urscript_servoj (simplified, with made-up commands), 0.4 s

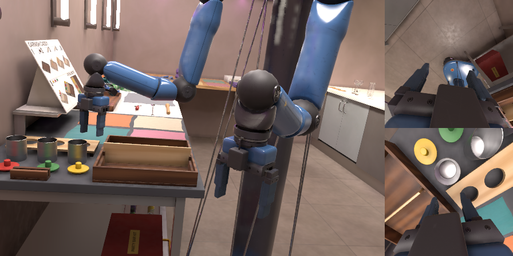R joints 27 5 104 2 -107 -47, 430 -385 948, 5 1 -100, 36 -93 0, 55. L joints 7 12 101 0 -114 -7, 496 269 984, 0 0 -100, 0 -100 0, 94. Torso joints 796. Base. Camera 1032 581 1286, -73 -63 -26, -67 74 10
right: servoj([0.4690, 0.0878, 1.8191, 0.0341, -1.8712, -0.8266])
right: rq_move(107)
left: servoj([0.1286, 0.2168, 1.7686, 0.0002, -1.9854, -0.1285])
left: rq_move(0)
set_torso([0.796])
set_base([0.000, 0.000, 0.0000])

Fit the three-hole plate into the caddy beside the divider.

right: servoj([0.5600, 0.2173, 1.6336, 0.0159, -1.8372, -1.1985])
left: servoj([0.1283, 0.2174, 1.7674, -0.0001, -1.9852, -0.1283])
set_base([0.000, 0.000, 0.0004])
